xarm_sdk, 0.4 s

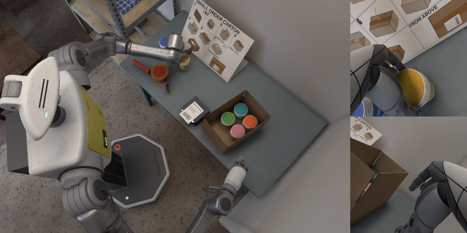R 626 -233 200, 40 34 -85, 65 55 52, 52, tips 11 4 134, 16 98 136, 7 47 80, -11 43 71. L 548 437 93, -23 -10 -97, -79 -57 25, 45, tips 12 -9 134, 16 -92 135, 7 -47 76, -11 -44 67. Base. Camera 389 -329 1374, 1 32 -95, 96 -25 -7
right.set_servo_cartesian([626.0, -232.7, 199.9, 148.4, -0.1, 130.3])
right.set_gripper_position(430)
right.move_thumb(11.0, 4.0, 133.8)
right.move_index(15.8, 98.3, 135.6)
right.move_middle(6.8, 46.8, 79.8)
right.move_ring(-10.6, 43.1, 71.4)
left.set_servo_cartesian([548.4, 437.3, 93.1, 165.6, 2.9, -55.0])
left.set_gripper_position(368)
left.move_thumb(11.7, -8.6, 134.0)
left.move_index(16.5, -92.3, 135.3)
left.move_middle(6.9, -47.1, 75.8)
left.move_ring(-10.7, -43.6, 66.8)
base.move(0.0, 0.0, 0.0)

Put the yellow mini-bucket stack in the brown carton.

right.set_servo_cartesian([625.6, -233.0, 200.1, 148.3, -0.1, 130.3])
right.set_gripper_position(427)
right.move_thumb(11.2, 4.3, 133.8)
right.move_middle(6.8, 46.8, 79.2)
right.move_ring(-10.6, 43.6, 70.6)
left.set_servo_cartesian([559.6, 394.4, 156.5, 165.3, 2.8, -62.5])
left.set_gripper_position(250)
left.move_thumb(12.6, -21.3, 133.1)
left.move_index(16.7, -79.9, 135.1)
left.move_middle(6.9, -47.2, 71.8)
left.move_ring(-10.7, -44.6, 62.8)
base.move(-0.2, -0.1, 0.0)
